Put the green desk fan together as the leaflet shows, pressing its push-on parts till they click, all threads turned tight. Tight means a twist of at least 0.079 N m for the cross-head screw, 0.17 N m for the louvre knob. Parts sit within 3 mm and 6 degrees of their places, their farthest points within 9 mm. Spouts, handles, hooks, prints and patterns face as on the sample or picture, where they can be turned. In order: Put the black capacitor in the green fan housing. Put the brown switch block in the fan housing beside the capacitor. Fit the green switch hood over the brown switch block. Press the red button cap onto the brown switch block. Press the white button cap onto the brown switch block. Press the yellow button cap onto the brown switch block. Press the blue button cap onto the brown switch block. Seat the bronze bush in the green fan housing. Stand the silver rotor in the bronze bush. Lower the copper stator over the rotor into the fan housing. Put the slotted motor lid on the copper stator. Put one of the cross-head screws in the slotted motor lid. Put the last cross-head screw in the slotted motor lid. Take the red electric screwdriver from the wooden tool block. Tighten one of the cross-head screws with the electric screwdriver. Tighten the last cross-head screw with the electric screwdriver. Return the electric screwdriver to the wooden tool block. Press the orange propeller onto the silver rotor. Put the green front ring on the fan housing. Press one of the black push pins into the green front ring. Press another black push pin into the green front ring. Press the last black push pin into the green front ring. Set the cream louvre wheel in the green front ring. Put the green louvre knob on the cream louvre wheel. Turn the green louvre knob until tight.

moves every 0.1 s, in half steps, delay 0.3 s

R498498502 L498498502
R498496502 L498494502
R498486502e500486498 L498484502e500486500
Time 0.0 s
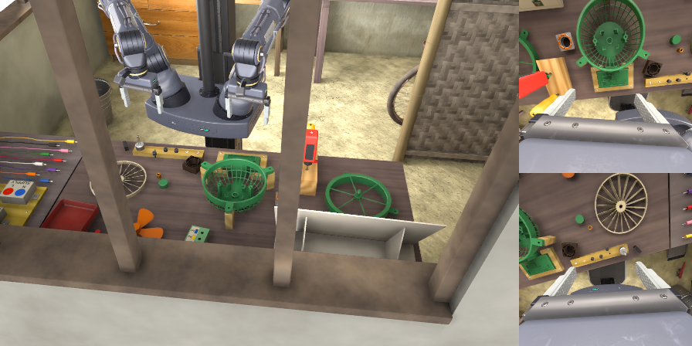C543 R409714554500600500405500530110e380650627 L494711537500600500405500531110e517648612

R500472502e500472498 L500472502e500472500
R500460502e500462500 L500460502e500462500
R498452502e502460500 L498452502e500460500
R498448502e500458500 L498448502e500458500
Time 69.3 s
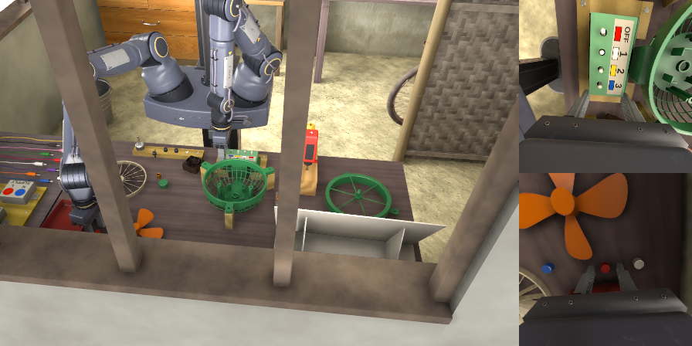C543 R380769469500600500469500405040e370672538 L473761549500600499489499401057e478624556

R503498503500500500467 L501500504502500500510
L501500504502500500508
R500498502
hold
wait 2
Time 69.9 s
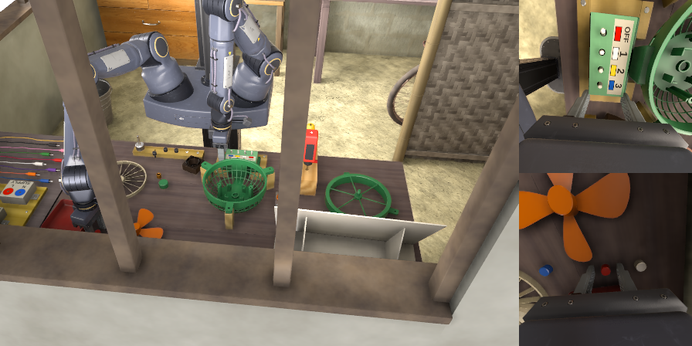C543 R380771469500600500469500405040e370673537 L473761549500600499489499401062e478624556

hold
hold
R502490502 L502488502
R502480502 L502476502
R507462505 L500462502
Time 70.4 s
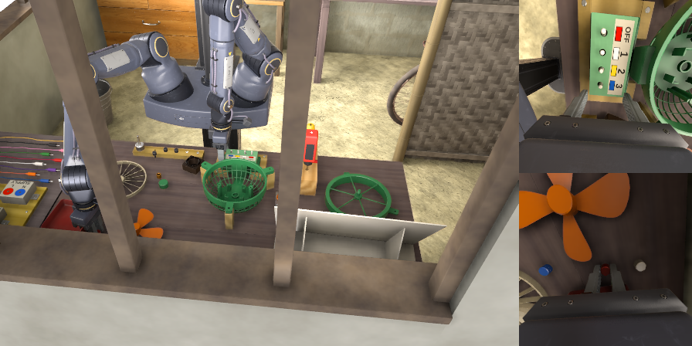C543 R380771469500600500469500405017e370674537 L473761549500600500489500401065e478624556

R515448511 L502450502
R536442525500502500500 L509436496
R558446541500504500500 L519430486
R577458553500504500500 L538438467
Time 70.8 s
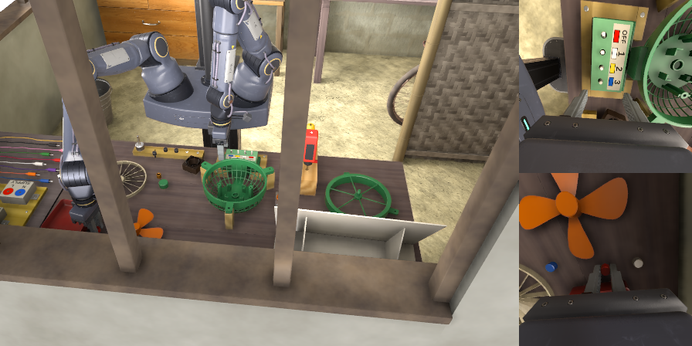C543 R381765470500600500469500405017e370671538 L472755549500600500489500401065e482621560

R584472560500506500500 L557456451
R589478561502506500500 L569474438
R589478561502506500500 L576488433
R587478561e529462510 L577500430
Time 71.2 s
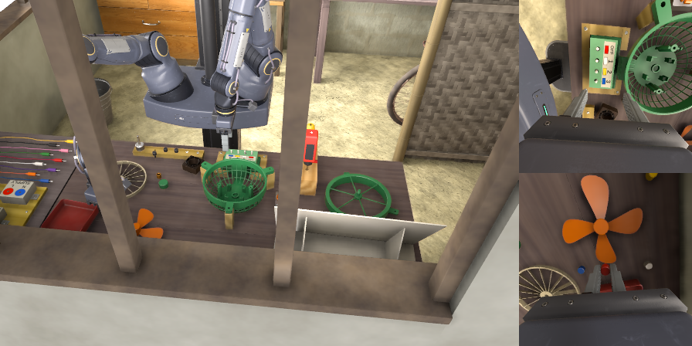C543 R394755479500600499467499406017e372657542 L478742544500600500489500401065e496612570

R587478561500504500500e531466510 L576508433
R587478561500506500500 L576512433
R584478560500506500500 L574514435
R584478560502506500500 L574516433498500500500
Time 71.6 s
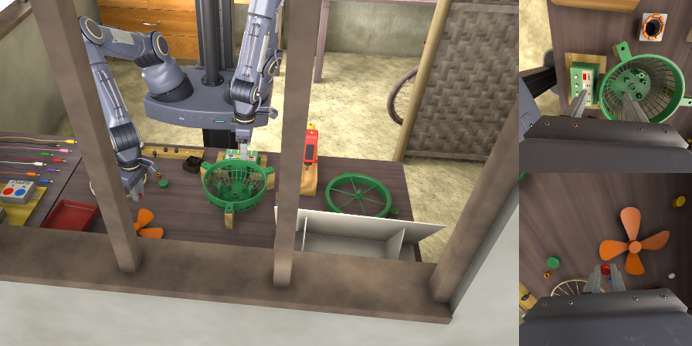C543 R413751492500600499463500407017e378647545 L495740529500600500489500401065e509613567

R587478561 L576518433
R586478559500504500500 L574518433
R587478561500506500500 L572520436
R585480562500506498500 L566522443
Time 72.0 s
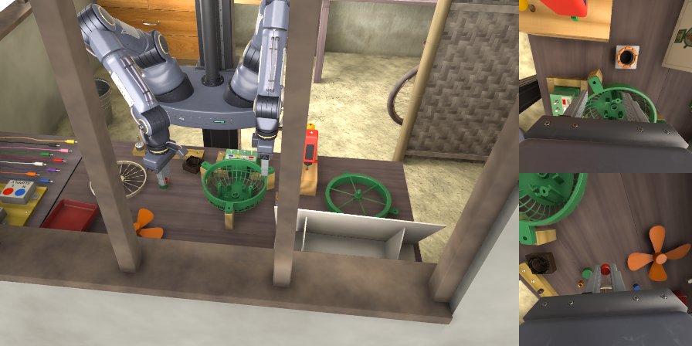C543 R432746505500600500459500409017e388639548 L511743514500600500489500401065e516618558

R584480560500506498500 L555524451e531538463
R584478560 L536522468
R587478563502504500500 L519518484
R587478563502506500500 L505510495
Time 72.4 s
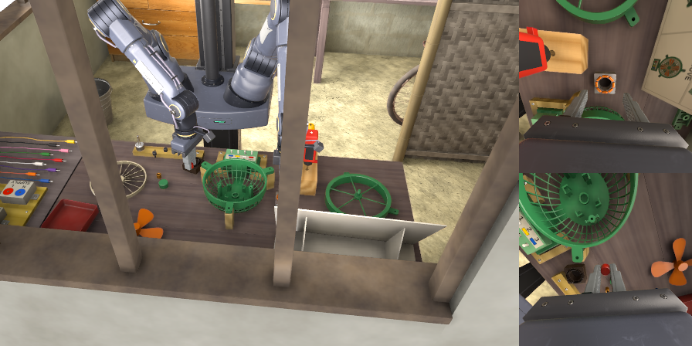C543 R451742518500600499455499411017e399633550 L526748501500600500489500401065e523626549

R587478561500506500500
R584478560500504500500
R585480562500504500500e556500513
R582482560500506498500
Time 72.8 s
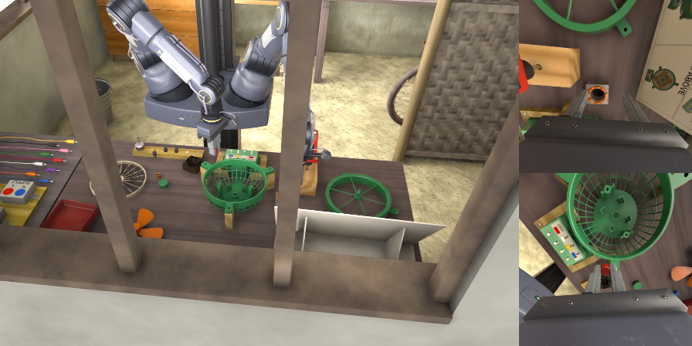C543 R470737531500600500452500412017e411630553 L530752497500600500489500401065e526630544

R580490559500506498500
R568512549
R549540537500502500500
R527562519
